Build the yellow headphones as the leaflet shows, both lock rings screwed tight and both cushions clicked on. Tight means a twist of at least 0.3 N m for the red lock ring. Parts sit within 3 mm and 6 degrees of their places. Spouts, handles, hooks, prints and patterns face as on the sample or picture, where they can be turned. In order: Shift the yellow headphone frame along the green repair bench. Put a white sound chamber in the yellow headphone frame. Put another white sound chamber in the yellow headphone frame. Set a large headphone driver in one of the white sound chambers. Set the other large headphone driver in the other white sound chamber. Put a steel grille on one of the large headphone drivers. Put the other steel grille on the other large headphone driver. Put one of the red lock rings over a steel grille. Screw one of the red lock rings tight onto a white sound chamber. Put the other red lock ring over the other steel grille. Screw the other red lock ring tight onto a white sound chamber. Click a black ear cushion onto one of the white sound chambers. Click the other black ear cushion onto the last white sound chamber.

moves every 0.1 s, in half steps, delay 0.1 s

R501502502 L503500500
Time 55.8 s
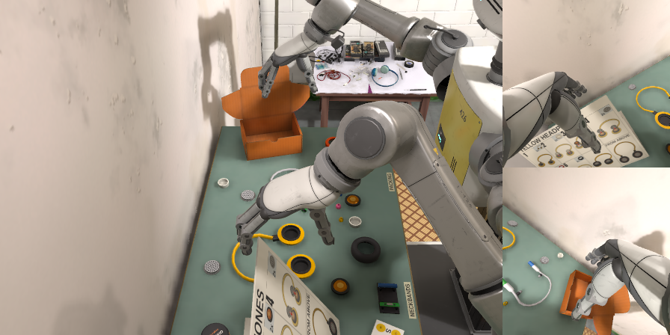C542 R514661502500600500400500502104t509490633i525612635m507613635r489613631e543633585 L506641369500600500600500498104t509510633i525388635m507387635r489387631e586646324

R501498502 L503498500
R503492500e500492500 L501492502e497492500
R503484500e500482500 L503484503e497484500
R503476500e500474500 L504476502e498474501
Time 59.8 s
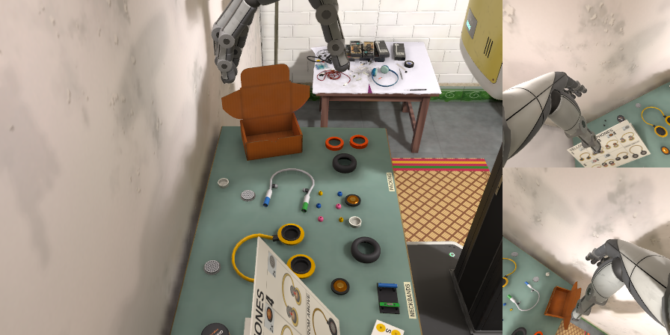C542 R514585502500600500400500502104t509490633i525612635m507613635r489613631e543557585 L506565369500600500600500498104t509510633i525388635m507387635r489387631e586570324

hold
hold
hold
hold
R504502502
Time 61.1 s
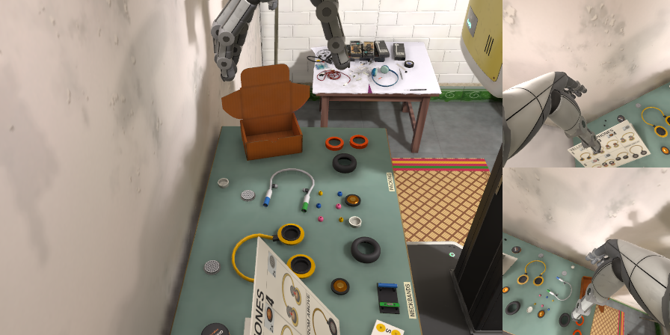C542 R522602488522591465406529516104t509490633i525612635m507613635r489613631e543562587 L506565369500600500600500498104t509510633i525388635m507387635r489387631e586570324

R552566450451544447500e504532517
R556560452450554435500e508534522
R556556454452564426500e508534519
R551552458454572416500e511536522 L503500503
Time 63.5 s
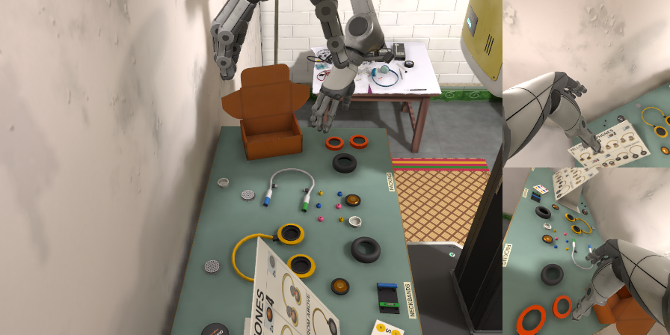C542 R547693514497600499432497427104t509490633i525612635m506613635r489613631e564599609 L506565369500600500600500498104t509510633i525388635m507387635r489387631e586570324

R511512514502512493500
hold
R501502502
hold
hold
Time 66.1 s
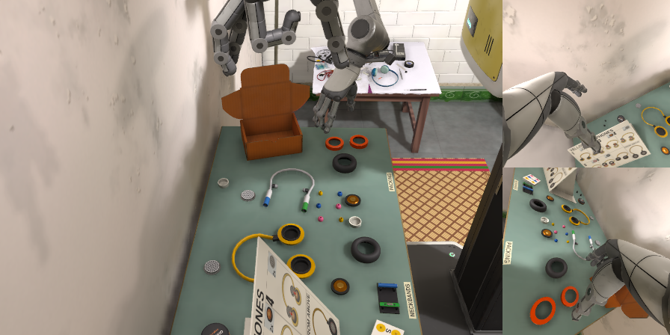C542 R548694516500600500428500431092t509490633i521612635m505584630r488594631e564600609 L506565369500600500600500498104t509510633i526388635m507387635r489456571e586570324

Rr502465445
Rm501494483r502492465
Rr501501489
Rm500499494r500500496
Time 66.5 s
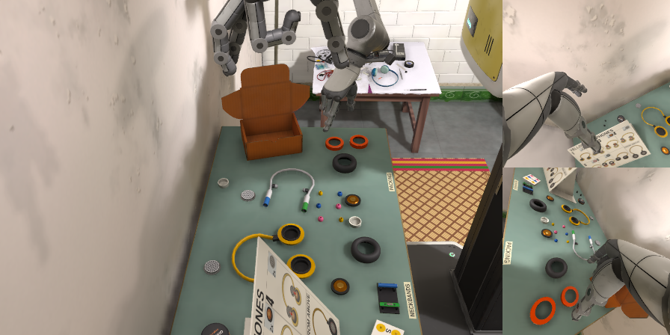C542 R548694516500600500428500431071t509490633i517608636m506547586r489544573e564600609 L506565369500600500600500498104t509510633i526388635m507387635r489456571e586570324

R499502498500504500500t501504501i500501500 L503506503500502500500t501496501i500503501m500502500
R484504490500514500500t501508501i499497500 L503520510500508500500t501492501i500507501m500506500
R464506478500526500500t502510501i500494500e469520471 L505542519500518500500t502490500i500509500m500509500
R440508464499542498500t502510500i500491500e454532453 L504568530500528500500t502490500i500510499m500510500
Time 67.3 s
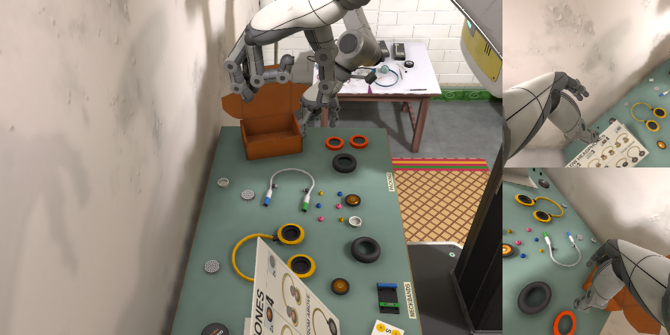C542 R528697504501600498404501472044t512509633i516591633m506547580r489544571e549612592 L507586379500600499594500467076t511495634i526403635m506402635r489456571e588584322

R408512448497568503500t502510491i500491492e452548407 L505600547502542499500t500499500i500501500m500502500r500500501
R410512450497566503500t502510495i500491496e458544405 L505600547500542500500m500502500r500500501
R408512451497566503500t502508498i501490499e466544401 L505600547500542500500i500498500
R409514453498566504500i501497499e472544399 L507600549500542500500
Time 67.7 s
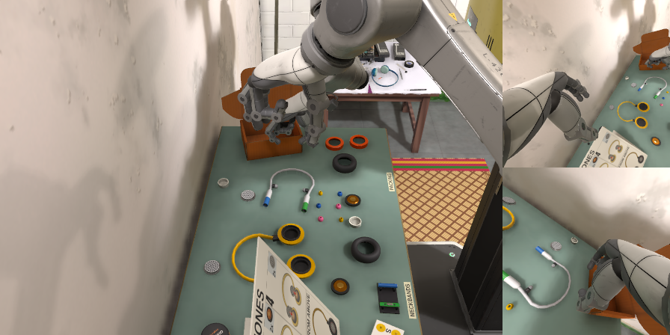C542 R508699494500600495402501521024t515522623i517579624m506547580r489544571e540622572 L508608389500600499579500438072t511493634i526405635m507404635r489456572e586600323

R412514459498566504500t501503500i501497500e478542397 L507600549502542499500
R410514463498566504500t500501501i500499500e483536395 L505602547502544499500
R413516470498566504500t499500501i501490497m501500499r500500499e489532392 L504598549501544502500
R417520480498564507500t500501500i500499500m500501500r500500501e493526397 L505598547501542502500
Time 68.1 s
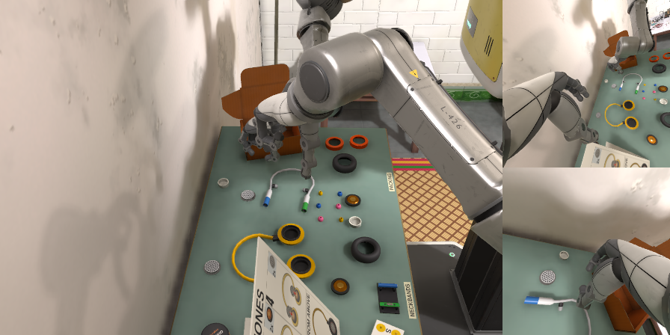C542 R488702485496600494424501565019t515526623i518574624m506547580r489544571e536630550 L508630399500600500555500416073t511494634i526405635m507404635r489456572e583615328

R421522492498562507500t501502499r500500501e497520402 L507600549500542500500
R432522499498554507500e502514411 L505600550500542500500
R447522502498544507500m500500501e505510421 L505598550501542502500
R466520502499530506500 L507598549501542502500
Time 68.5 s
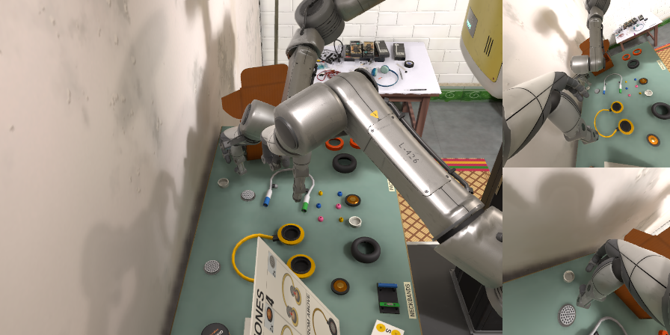C542 R472707483491599495458500591017t516527622i518574624m506547580r489544572e536633531 L509652409500600500525500403073t511494634i526405635m507404635r489456572e579627335

R481514502500518503500 L507598549498542501500
R491508505500508503500 L504598549498542501500
L504598549500542500500
L504598549500542500500
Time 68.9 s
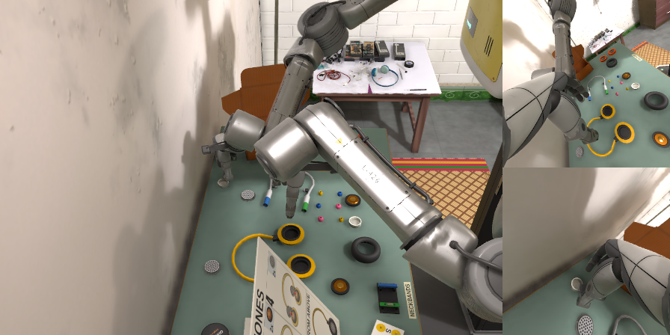C542 R468710483489599496469500595017t516527622i518574624m506547580r489544572e536634525 L510673420500600500494500400073t511494634i526405635m507404635r489456572e573637345

L504598549501542502500
L505596547500540503500
L506594545498538501500
L503580539498532501500
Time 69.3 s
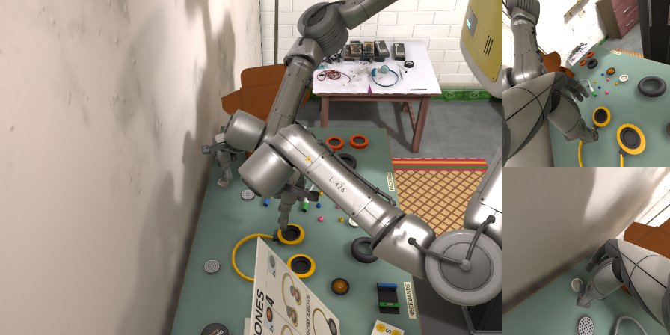C542 R468710483489599496469500595017t516527622i518574624m506547580r489544572e536634525 L511695430500600500463500407073t511494634i526405635m507404635r489456572e566645357

L503564529500524500500
L504546517501516502500
R503500500 L503530510500508503500
hold
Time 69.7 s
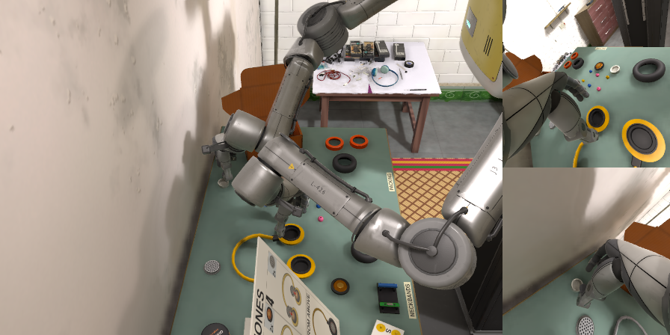C542 R468710483489599496469500595017t516527622i518574624m506547580r489544572e536634525 L511708435500600500448500415073t511494634i526405635m507404635r489456572e563649364

L501504502
L501500502500500500500
hold
hold
hold
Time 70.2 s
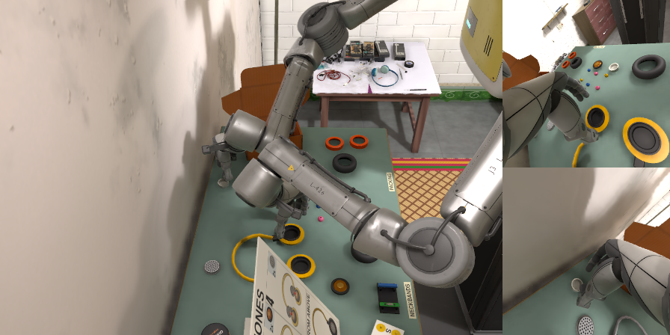C542 R468710483489599496469500595017t516527622i518574624m506547580r489544572e536634525 L511709435500600500448500415073t511494634i526405635m507404635r489456572e563649364

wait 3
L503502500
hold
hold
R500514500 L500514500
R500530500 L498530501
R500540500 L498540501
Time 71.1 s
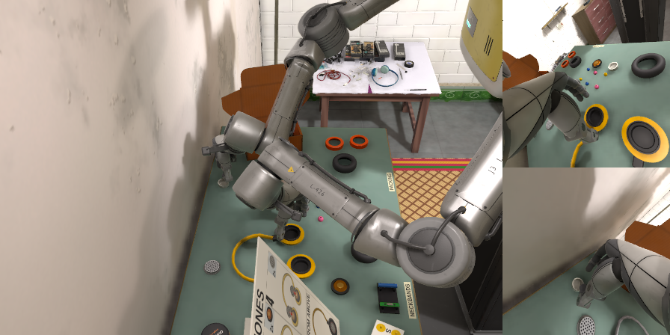C542 R468714483489599496469500595017t516527622i518574624m506547580r489544572e537635523 L511713435500600500448500415073t511494634i526405635m507404635r489456572e563650365

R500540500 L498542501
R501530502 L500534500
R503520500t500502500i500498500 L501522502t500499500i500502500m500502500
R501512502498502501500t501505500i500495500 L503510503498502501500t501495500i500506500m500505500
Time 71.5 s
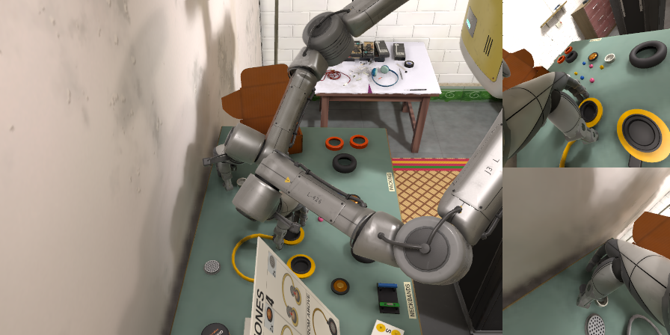C542 R467719483489599496469500595016t516528622i518574624m506547580r489544572e540638519 L510718435500600500448500415073t511494634i526405635m507405635r489456572e564652367

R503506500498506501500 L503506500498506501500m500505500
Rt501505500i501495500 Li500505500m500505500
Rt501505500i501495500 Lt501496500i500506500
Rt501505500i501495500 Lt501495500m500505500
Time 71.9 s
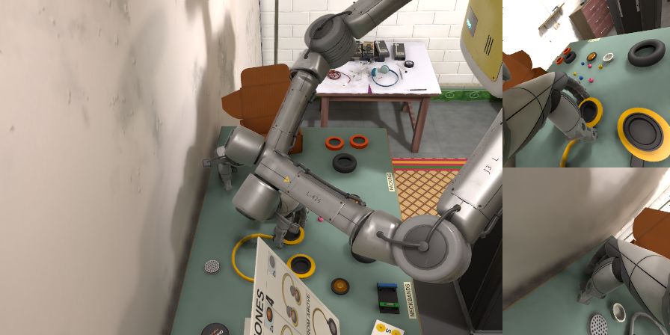C542 R467720483488599496471500596007t517534622i519568624m506547580r489544572e540638518 L510718435500600500446500416066t512491634i526409635m507407635r489456572e563652368

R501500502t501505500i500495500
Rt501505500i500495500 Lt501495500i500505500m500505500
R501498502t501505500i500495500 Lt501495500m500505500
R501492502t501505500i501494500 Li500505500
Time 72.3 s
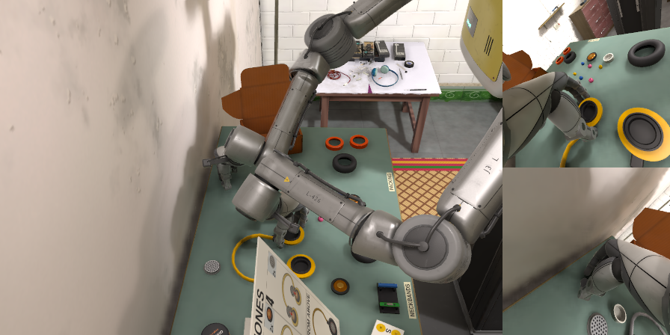C542 R467720483488599496471500596000t518540622i519562624m507547580r489544572e540638518 L510718435500600500446500416061t512488634i526410635m507411635r489456572e563652368

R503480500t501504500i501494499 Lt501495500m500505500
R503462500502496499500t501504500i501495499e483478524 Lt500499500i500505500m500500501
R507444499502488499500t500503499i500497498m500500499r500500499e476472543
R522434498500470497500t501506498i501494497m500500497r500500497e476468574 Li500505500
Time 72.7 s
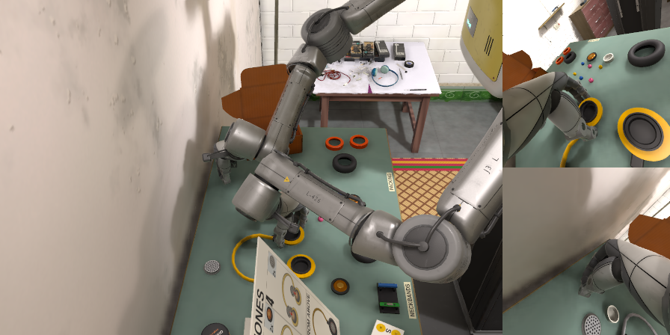C542 R468712483488599496467500594000t519544622i520557624m507547580r489544571e537635524 L510718435500600501446500416060t512488634i526412635m507412635r489456572e563652368

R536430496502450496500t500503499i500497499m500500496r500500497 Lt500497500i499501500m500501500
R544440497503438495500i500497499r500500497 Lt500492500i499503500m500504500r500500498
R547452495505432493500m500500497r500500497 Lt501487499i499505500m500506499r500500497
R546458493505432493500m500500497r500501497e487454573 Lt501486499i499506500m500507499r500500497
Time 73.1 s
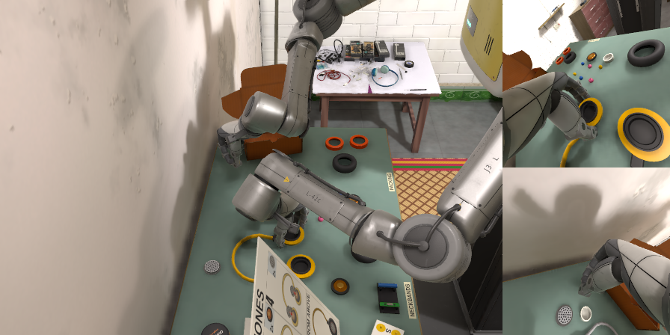C542 R477699481493600495431499572000t519544622i519557624m507547576r489544567e534628544 L510718435500600500445500416058t512487634i526412635m507412635r489456570e563651368

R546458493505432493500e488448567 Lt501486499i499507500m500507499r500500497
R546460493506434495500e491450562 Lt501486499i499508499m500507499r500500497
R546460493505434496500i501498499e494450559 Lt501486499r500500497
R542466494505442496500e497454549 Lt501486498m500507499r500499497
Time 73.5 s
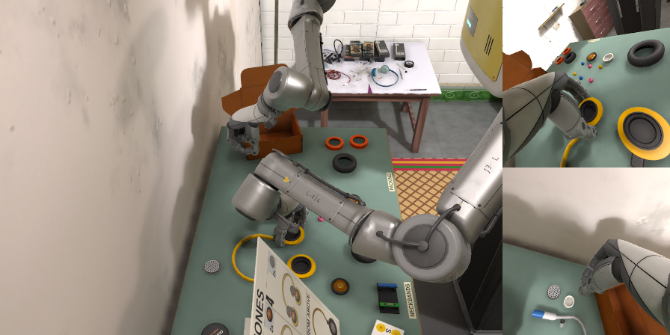C542 R487689480498600497405499531000t519544622i520557624m507547574r489545565e532617557 L510718435500600500445500416057t513486634i526413635m507413635r489456566e563652368

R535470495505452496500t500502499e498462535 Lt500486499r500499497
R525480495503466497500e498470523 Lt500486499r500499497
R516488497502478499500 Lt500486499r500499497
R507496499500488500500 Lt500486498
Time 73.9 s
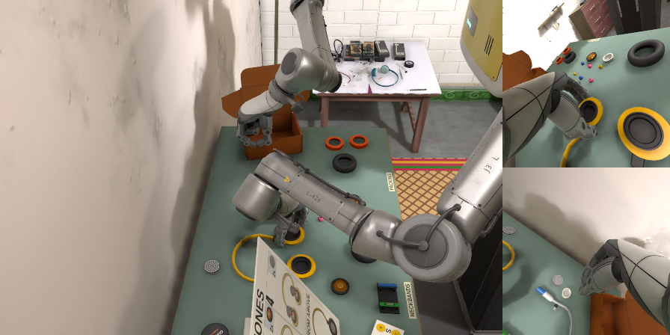C542 R492684479500600500400500505000t519544622i520557624m507547574r489545565e532611563 L510718435500600500445500416057t513486634i526413635m507413635r489455562e563652368

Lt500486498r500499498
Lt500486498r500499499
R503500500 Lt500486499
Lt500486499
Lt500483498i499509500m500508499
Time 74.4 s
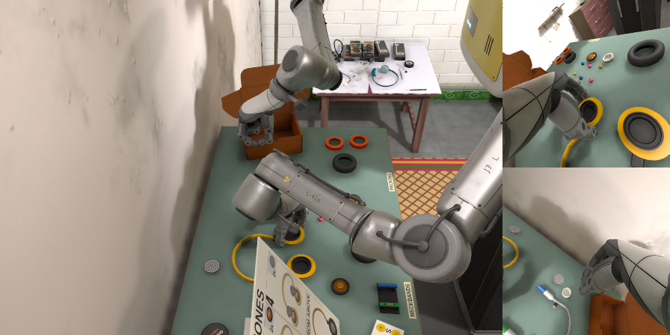C542 R493684479500600500400500503000t519544622i520557624m507547574r489545565e532611564 L510718435500600500445500416057t513486634i526413635m507413635r489454560e563652368

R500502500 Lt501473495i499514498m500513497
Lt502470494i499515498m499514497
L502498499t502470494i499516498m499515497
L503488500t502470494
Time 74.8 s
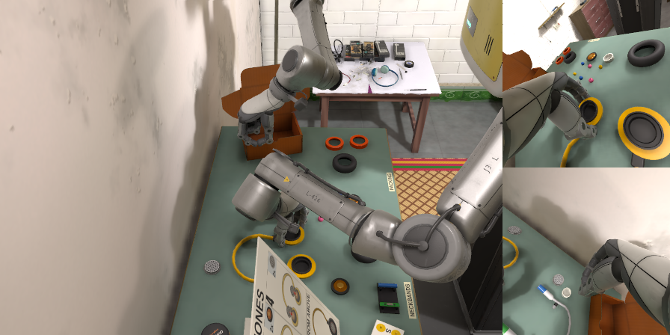C542 R492684479500600500400500503000t519544622i520557624m507547574r489545565e532611563 L510718435500600500446500416056t513485634i526413635m506414635r489454560e563651368

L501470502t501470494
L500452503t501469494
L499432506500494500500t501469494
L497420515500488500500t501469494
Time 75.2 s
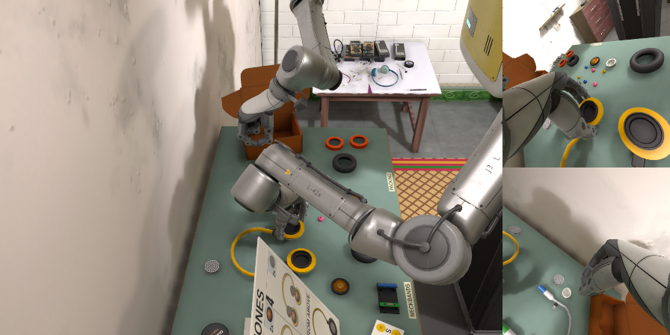C542 R492684479500600500400500503000t519544622i520557624m507547574r489545565e532611563 L510708436500600500447500415056t513486634i526414635m506414635r489454560e562649365

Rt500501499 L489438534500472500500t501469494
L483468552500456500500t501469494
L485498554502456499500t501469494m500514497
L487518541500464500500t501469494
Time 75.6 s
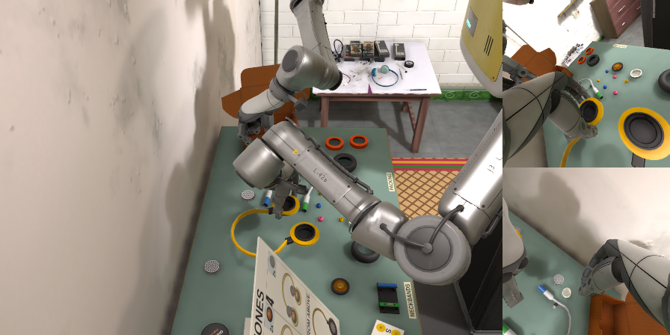C542 R492684479500600500400500503000t519544622i520557624m507547574r489545565e532611563 L507701446500600500474500403056t513486634i526414635m507414635r489454560e563650366

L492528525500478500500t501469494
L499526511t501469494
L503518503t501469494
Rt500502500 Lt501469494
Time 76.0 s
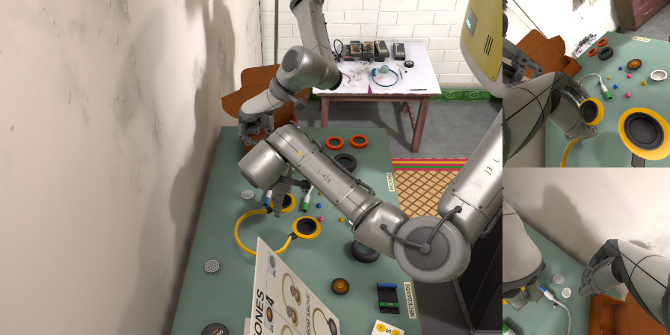C542 R492684479500600500400500503000t519544622i520557624m507547574r489545565e532611563 L506705448500600500480500402056t513486634i526414635m507414635r489454560e564653369

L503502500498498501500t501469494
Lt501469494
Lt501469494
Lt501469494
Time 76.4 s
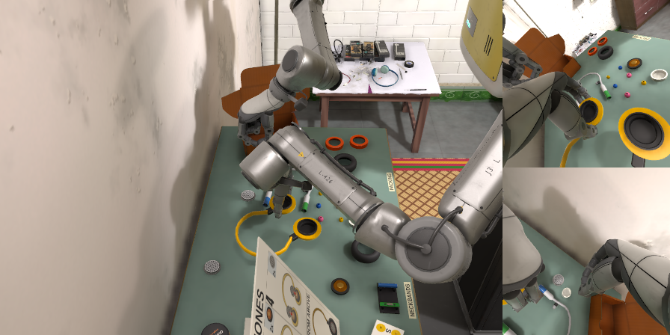C542 R492684479500600500400500503000t519544622i520557624m507547574r489545565e532611563 L506705448500600500481500402056t513486634i526414635m507414635r489454560e564653369

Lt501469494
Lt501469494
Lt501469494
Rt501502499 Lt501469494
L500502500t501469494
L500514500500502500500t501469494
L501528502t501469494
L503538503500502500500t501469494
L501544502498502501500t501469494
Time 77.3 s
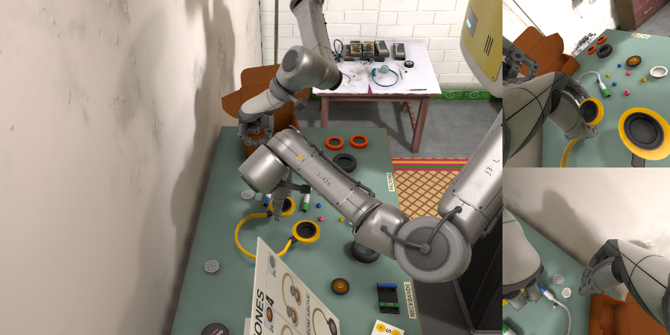C542 R492684479500600500400500503000t519544622i520557624m507547574r489545565e532611563 L506710448500600500480500402056t513486634i526414635m507414635r489454560e565654370

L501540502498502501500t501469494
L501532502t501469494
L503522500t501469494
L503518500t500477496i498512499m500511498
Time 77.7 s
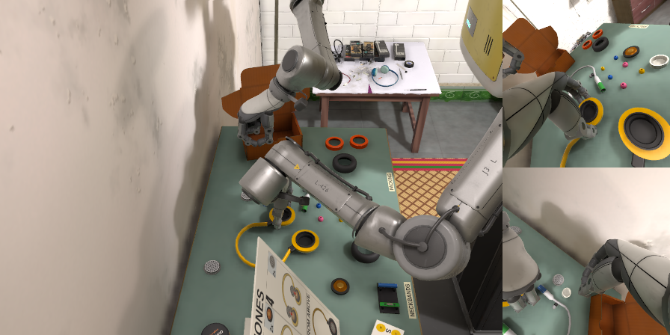C542 R492684479500600500400500503000t519544622i520557624m507547574r489545565e532611563 L506717448500600500479500402056t513486634i526414635m507414635r489454560e565656372

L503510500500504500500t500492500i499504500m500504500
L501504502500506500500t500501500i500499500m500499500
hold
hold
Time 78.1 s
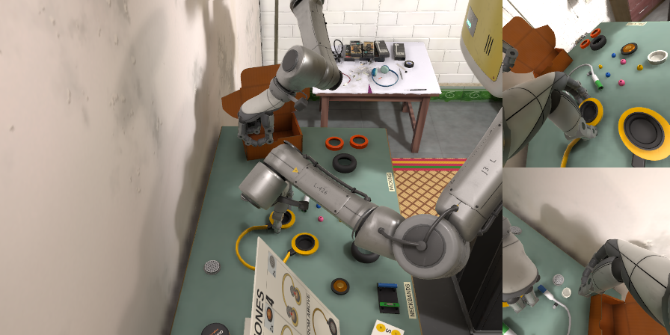C542 R492684479500600500400500503000t519544622i520557624m507547574r489545565e532611563 L506718448500600500477500403059t512488634i526413635m507413635r489454560e565656373

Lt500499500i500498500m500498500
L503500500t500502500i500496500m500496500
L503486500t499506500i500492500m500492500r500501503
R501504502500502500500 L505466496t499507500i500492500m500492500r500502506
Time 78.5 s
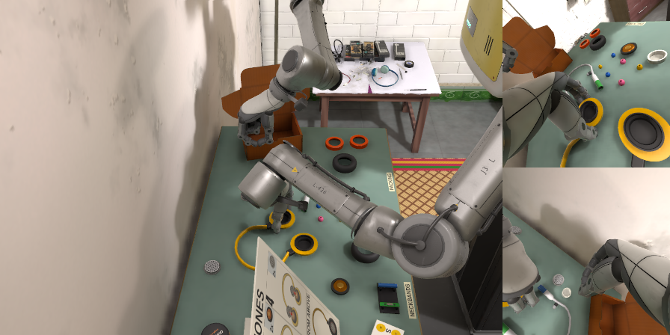C542 R492684479500600500400500503000t519544622i520557624m507547574r489545565e532611563 L506718448500600500477500403063t512489634i526410635m507410635r489454560e565656373

R501518504500508500500t499498500i499503500m500500501r500500501 L517446483500492500500t499504500i500496500m500496500r500503507e517494470
R501538504500516500500t498489500i498511500m500500502r500499504 L535440466500484500500t500501500r500501506
R499564508500526500500t497484500i497516500m500500502r500499505 L554454446500476500500t500499500i499501500r500501505
R496582511500534500500i498513500m500500502r500499504e513560469 L568470431500470500500r500500503
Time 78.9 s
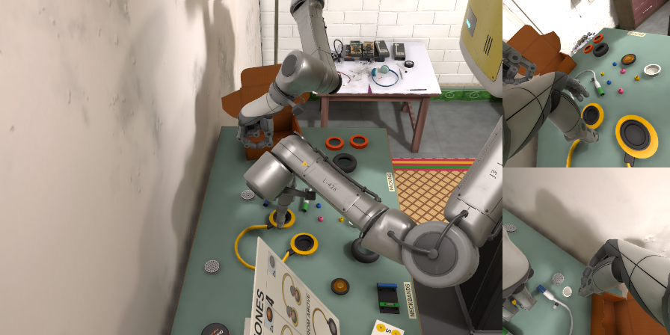C542 R492690480500600500401500511002t518537622i519564624m507547575r489544568e533617561 L510707443500600500485500401074t511495634i526404635m507404635r489456569e573655362

R497584513501534502500i499507500m500500502e513558466 L574484426500466500500
R498574510501528502500i500502500m500500504e514550470 L576488425502466499500
R499554508500520500500e512536477 L576490425502466499500
R499536506500512500500 L573492428500468500500
